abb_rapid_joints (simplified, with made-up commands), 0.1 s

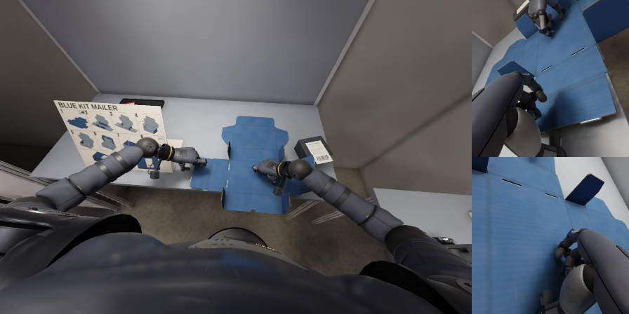R joints 25 37 -60 104 44 -49 -7, 425 -66 -1, 0 0 -100, 50 87 0, 30, tips 14 16 107, 16 78 107, 6 43 75, -10 40 66, -21 40 60. L joints 6 57 -31 103 91 -48 -62, 409 243 32, 5 -13 -99, -33 93 -14, 30, tips 16 -16 107, 16 -79 107, 6 -43 74, -10 -40 66, -21 -39 60. Torso joints 754. Base. Camera 115 11 670, 51 8 -86, 16 -99 0
T_ROB_R: MoveAbsJ [25.4,36.7,-59.6,103.9,44.1,-49.3,-6.8], v10, fine, tool0;
T_ROB_R: g_MoveTo 30.2;
T_ROB_R: Set_thumb [14.1,15.6,107.1];
T_ROB_R: Set_index [15.9,78.2,107.4];
T_ROB_R: Set_middle [6.4,43.5,74.6];
T_ROB_R: Set_ring [-9.9,40.4,65.9];
T_ROB_R: Set_little [-21.1,39.6,59.5];
T_ROB_L: MoveAbsJ [5.9,57.0,-30.9,102.6,91.3,-48.4,-61.7], v10, fine, tool0;
T_ROB_L: g_MoveTo 29.8;
T_ROB_L: Set_thumb [16.4,-16.1,106.8];
T_ROB_L: Set_index [15.9,-78.5,107.2];
T_ROB_L: Set_middle [6.3,-43.4,73.9];
T_ROB_L: Set_ring [-10.1,-39.7,65.9];
T_ROB_L: Set_little [-21.1,-39.5,59.6];
Set_torso [753.6];
Set_base [0.0,0.0,0.0];

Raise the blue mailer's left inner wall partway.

T_ROB_R: MoveAbsJ [25.2,36.5,-59.8,103.0,44.4,-48.4,-7.4], v40, fine, tool0;
T_ROB_R: g_MoveTo 30.9;
T_ROB_R: Set_thumb [15.2,14.9,108.1];
T_ROB_R: Set_index [15.8,78.4,107.5];
T_ROB_R: Set_middle [6.5,43.5,73.8];
T_ROB_R: Set_ring [-10.0,39.7,66.2];
T_ROB_R: Set_little [-20.9,39.6,59.7];
T_ROB_L: MoveAbsJ [6.2,56.8,-31.0,102.3,91.1,-48.7,-61.6], v20, fine, tool0;
T_ROB_L: g_MoveTo 30.5;
T_ROB_L: Set_thumb [15.5,-15.4,107.0];
T_ROB_L: Set_index [15.9,-78.6,107.2];
T_ROB_L: Set_middle [6.3,-43.4,73.3];
T_ROB_L: Set_ring [-10.3,-39.9,65.8];
T_ROB_L: Set_little [-20.7,-39.4,59.8];
